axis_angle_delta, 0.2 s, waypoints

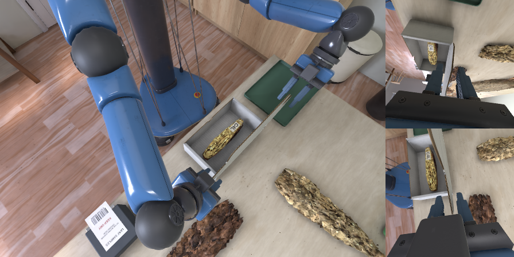R 657 -192 920, -11 57 -81, 98 20 1, 30. L 589 137 920, 12 -57 -81, 98 20 1, 30. Base. Camera 700 -264 1440, -33 19 -92, 54 84 -2

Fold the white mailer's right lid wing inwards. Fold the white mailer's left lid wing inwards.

right position: 0.0 0.9 -1.0; rotation: -0.93 -0.26 -0.25 0.1; gripper: 0.8
left position: 0.2 -0.8 -1.0; rotation: -0.45 0.56 0.70 0.7; gripper: 0.7
base: 0.0 0.0 0.0
